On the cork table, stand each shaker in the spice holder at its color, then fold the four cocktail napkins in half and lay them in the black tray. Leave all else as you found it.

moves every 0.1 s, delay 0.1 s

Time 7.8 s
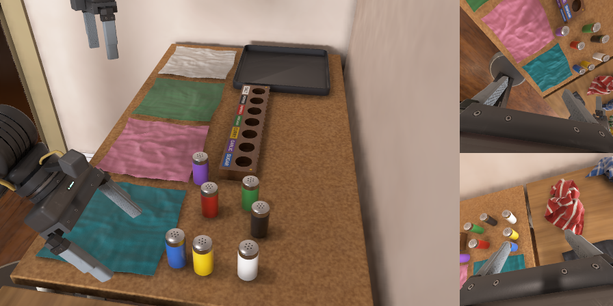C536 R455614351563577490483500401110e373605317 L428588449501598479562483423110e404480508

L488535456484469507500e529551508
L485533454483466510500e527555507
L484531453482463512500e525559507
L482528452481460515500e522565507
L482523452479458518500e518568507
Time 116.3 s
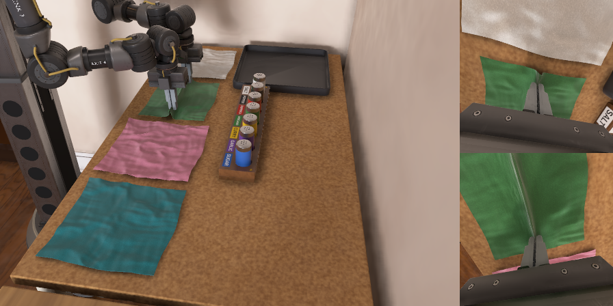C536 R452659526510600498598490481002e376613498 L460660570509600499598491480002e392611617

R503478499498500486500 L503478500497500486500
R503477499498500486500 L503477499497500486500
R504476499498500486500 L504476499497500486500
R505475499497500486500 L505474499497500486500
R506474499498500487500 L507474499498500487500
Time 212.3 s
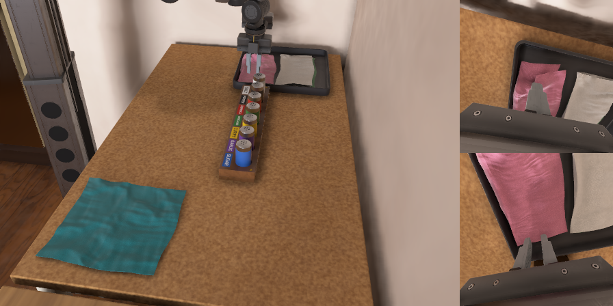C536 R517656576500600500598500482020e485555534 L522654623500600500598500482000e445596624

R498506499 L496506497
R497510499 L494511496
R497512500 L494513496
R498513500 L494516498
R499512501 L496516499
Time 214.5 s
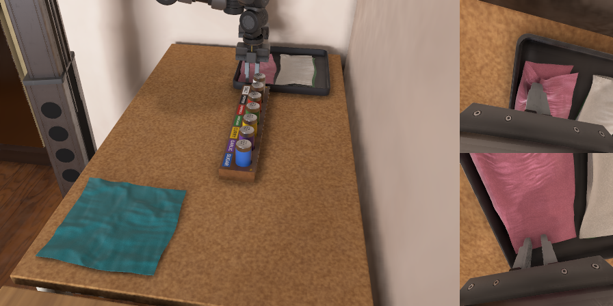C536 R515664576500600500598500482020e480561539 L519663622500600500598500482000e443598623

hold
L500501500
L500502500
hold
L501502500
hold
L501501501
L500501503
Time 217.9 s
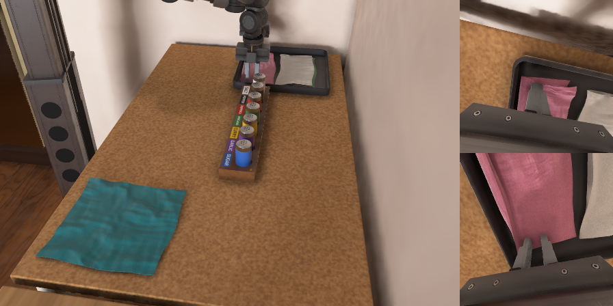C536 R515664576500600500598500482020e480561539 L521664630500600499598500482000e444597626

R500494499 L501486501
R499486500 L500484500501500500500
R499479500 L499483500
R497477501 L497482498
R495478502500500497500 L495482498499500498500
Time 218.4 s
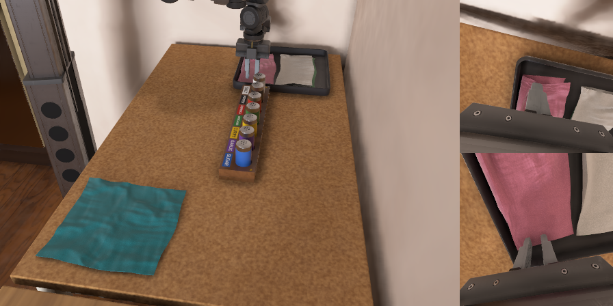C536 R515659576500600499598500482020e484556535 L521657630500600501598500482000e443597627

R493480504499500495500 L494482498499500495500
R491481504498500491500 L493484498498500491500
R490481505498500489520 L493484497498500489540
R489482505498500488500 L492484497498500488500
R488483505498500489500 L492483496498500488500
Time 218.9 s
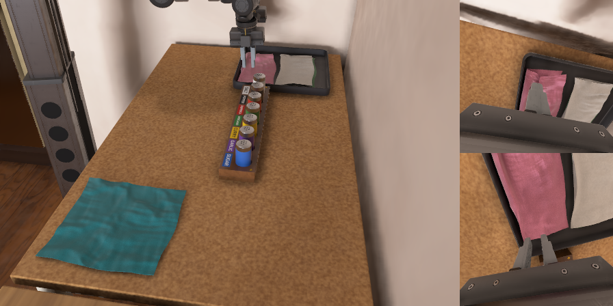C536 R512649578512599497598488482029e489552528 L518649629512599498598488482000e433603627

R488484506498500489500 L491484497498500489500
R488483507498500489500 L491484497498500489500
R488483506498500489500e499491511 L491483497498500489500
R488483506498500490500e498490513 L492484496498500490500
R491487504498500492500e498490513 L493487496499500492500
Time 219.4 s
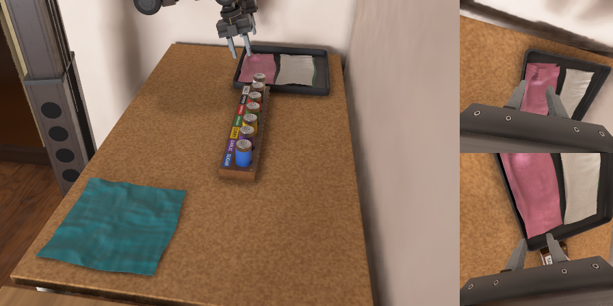C536 R506641581530595494594469482040e489548531 L514641627530595495594469483040e422608624

R494491503499500494500e498492511 L495491497499500494500
R497496501
L500499500500500499500
R500500500
hold
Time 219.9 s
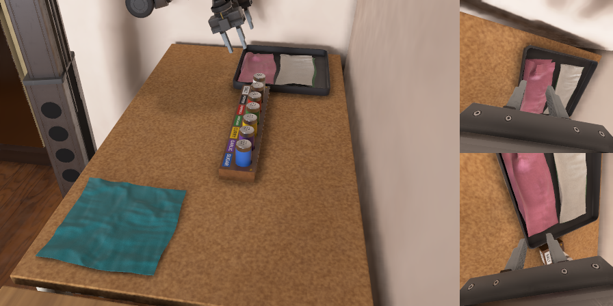C536 R504638582537593493591463483040e489546534 L512638626537593494591463483040e418609623

hold
B496500500
B483500500
L499499500 B467500500
B456500500
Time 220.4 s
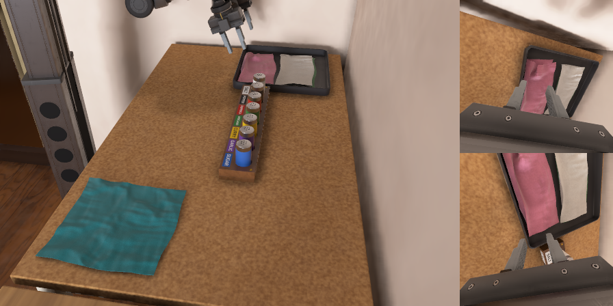C536 R501639581536593493591463483040e482546533 L509639626536593494592464483040e412609622

B457500500
B467500500
B484500500
B497500497
B502500490
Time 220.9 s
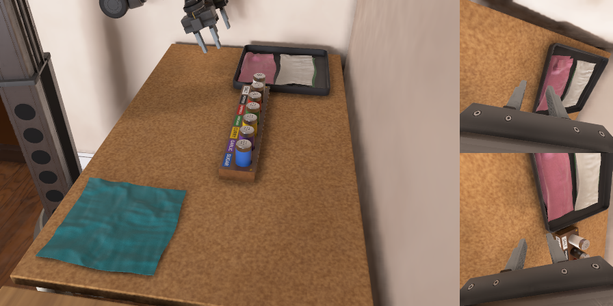C536 R482637579537592493591462483040e469546532 L490637624537593494591462483040e398609621

B502500480
B500500472
L495496497 B499500465
R498499498 B499500458
L502501499 B500500451
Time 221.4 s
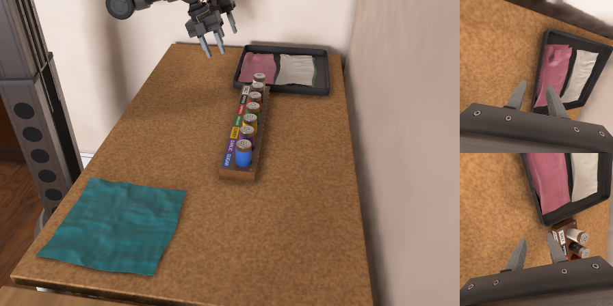C536 R485637568536593490589462475040e466546520 L497637612536593491589463475040e405609616

B501500444
B501500438
B500500432
B499500428
R499499499 L499499499 B500500423
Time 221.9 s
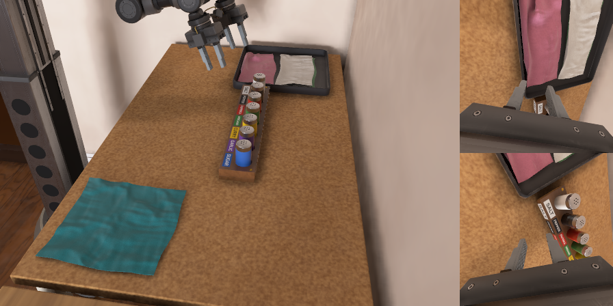C536 R485638541533593482582463456040e454546498 L506638581533593483582463457040e417609605

B500500420
B500500416
B500500414
B500500413
B500500411
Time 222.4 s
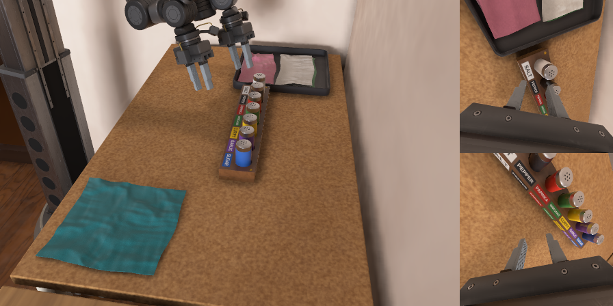C536 R474638506526593474566463434040e432546472 L506638538527593475566463435040e428609586

B500500412
B500500413
B500500413
B500500416
B500500419
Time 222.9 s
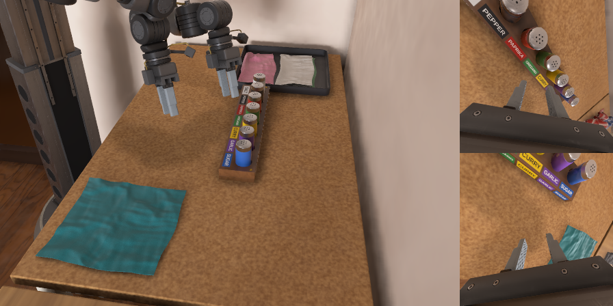C536 R452638473517593467542463417040e402546455 L493638494518593468543463417040e433609564

B500500421
B500500426
B500500430
B500500437
B500500443
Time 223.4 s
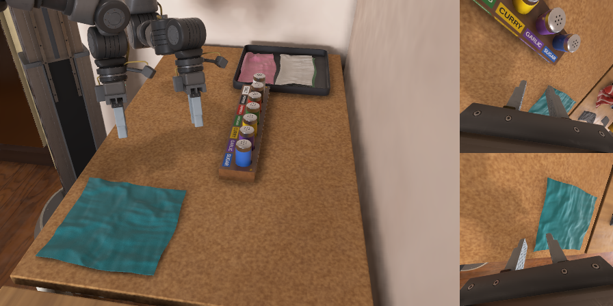C536 R426638452507593464518463409040e373546447 L470638461508593464519463409040e432609545

B500500450
L501500501 B500500456
R501500501 B500500463
L501500501 B500500470
B500500479
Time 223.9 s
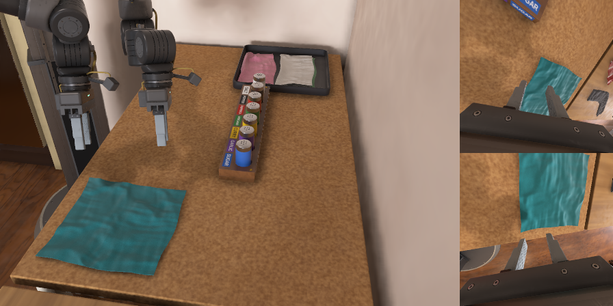C536 R407638443501593463503463407040e356546447 L453638444502593463504463407040e429609534

B500500487
R501499501 L501500501 B501500495
B509500499
B524500500
B540500500
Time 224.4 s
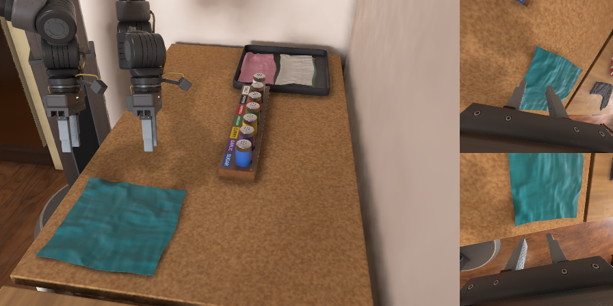C536 R404637440500593462500462407040e355546443 L450637440501593463501463407040e430609529

B551500500
B554500501
B550500501
B538500500
B520500500
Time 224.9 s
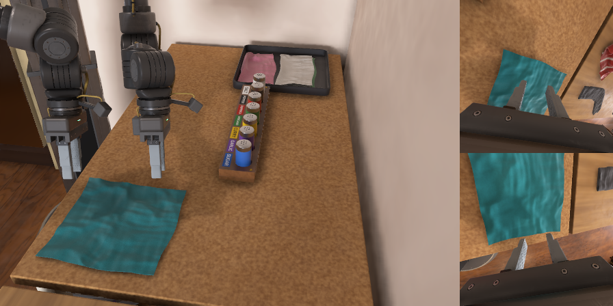C536 R412639414500593463500463407040e363546420 L458639415501593464501464407040e437609506

hold
hold
R499498503
hold
hold
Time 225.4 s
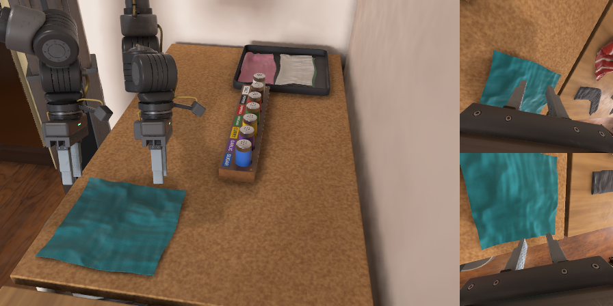C536 R413637414500593462500462407040e363546419 L458637414501593463501463407040e437609505

hold
L500499501
hold
hold
hold
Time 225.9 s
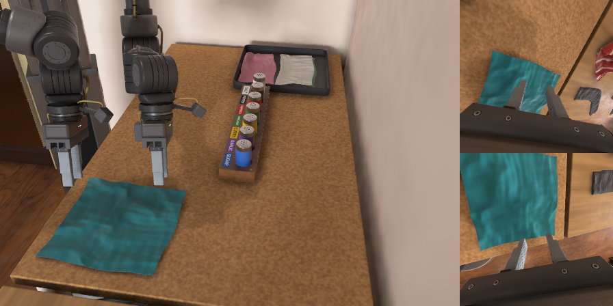C536 R413638413500593463500463407040e363546419 L458638413501593463501463407040e437609505

R500501499 L500501498
R498505500502503500500 L498505496502503500500
R496509502504506500500 L494509493504506500500
R494515503506510499500 L491515489506510500500
R492520502508511499500 L489519486508512500500
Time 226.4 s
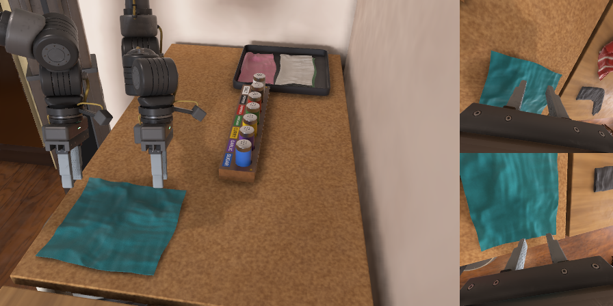C536 R412640413498594466496466406040e362548419 L457640412499594466496466406040e437608501

R490525500510511499500 L488524484510512500500
R489527500511509499500 L487527485511509499500
R491523500509506498500 L489523488509506499500
R493516500507504498500 L491516492506504499500
R496508500 L495508497503502499500
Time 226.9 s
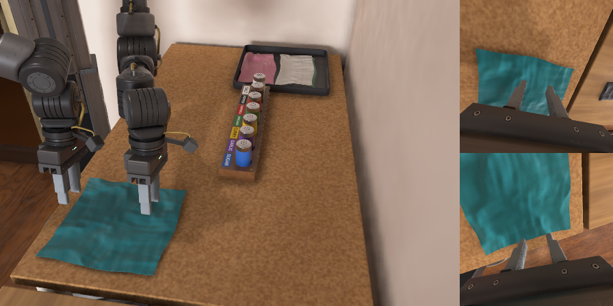C536 R408651414496598481481480404040e357555419 L452651405496598481481481404040e438603490

hold
R500500501
hold
hold
R502505500503500500500 L502504500503500500500
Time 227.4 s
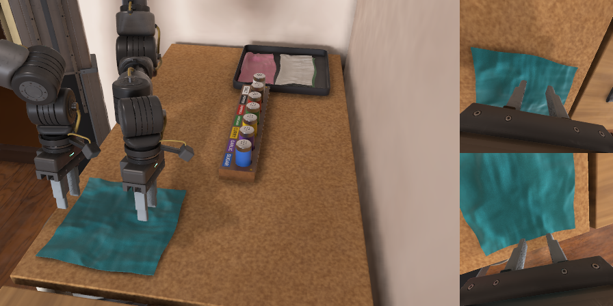C536 R407653414497598483480483404040e356556419 L451653404497599483480483404040e438603490

R504510501507500499500 L505509501507500499500
R507515502511500498500 L507515502511500498500
R508517502512500497500 L508518502512500498500
R507520502510499498500 L507520502510500498500
R505520501 L506519501506500499500
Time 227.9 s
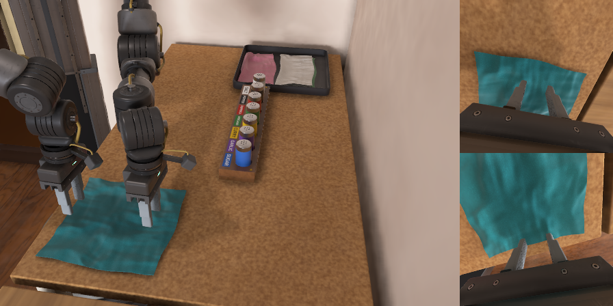C536 R409658414499600497480497402040e358559422 L453659405499600497480497402040e441598482

R503516501502500500500 L503516501
R501511501 L501511501
R500506500 L500506500
L500502500
hold
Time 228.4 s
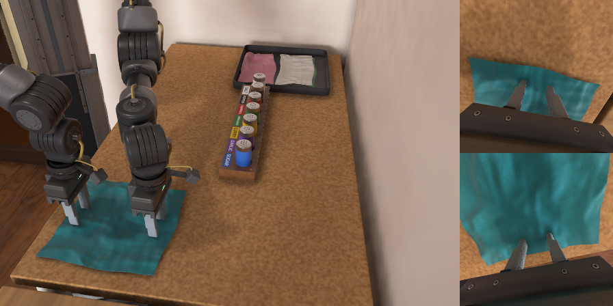C536 R411665414499600500480500402040e361562425 L455665405499600500480500402040e442597480

hold
hold
R500500500 L500501500
R500501500 L500502500
R500502500 L500503500
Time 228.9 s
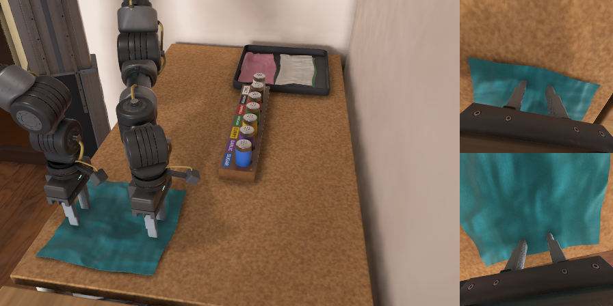C536 R410665414499600500480500402040e361563425 L455665405500600500480500402040e442597480

R500503500 L500503500
R500503500 L500503500
R500503500 L500502500
R500502500 L500503500
R499503500
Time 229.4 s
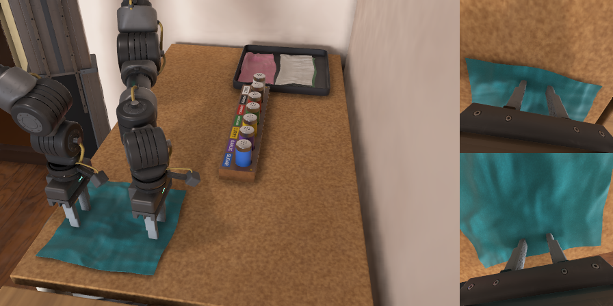C536 R411666414499600500480500402040e362563426 L455666405500600500480500402040e442597480

R499503500500500500496 L500503500500500500496
hold
hold
hold
R499503499500500500497 L500503500500500500497
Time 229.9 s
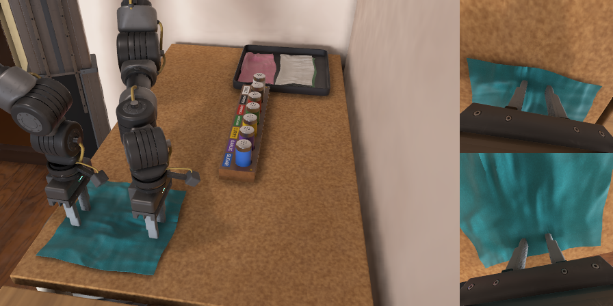C536 R411666415500600500480500402036e361563426 L455666405500600500480500402037e442597480

hold
R499502499
hold
R500503499500500500496 L500504500500500500496
hold
L500503500
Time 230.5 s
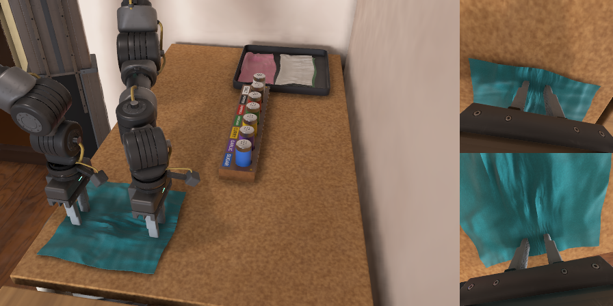C536 R411666415500600500480500402030e361563426 L455666405500600500480500402031e442597480

R500502499
R499502499500500500497 L500503500500500501496
R499503499500500500497
hold
hold
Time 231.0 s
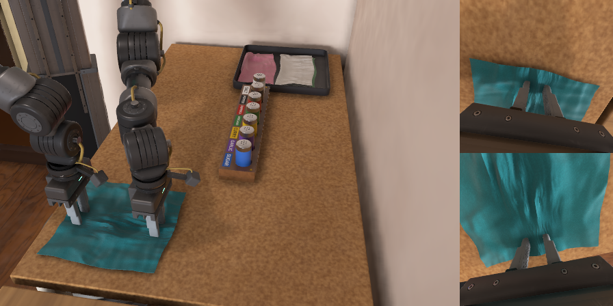C536 R411666415500600500480500402028e361563426 L455666405500600500480500402027e442597480

R500502499500500500496 L500504500500500500497
hold
R500503499 L500503500
hold
R500503500500500500496 L500503500500500500496
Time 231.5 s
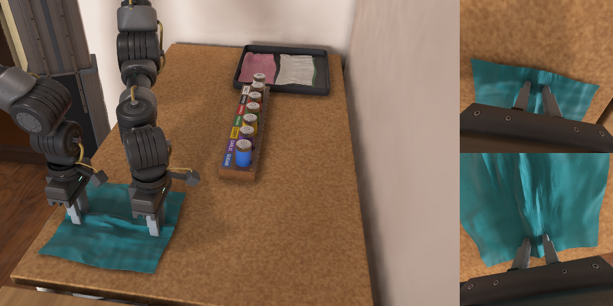C536 R411666414500600500480500402024e361563426 L455666405500600500480500402024e442597480

hold
hold
R499502499
R499502499500500500497 L500504500500500500497
R499503499
L500503500
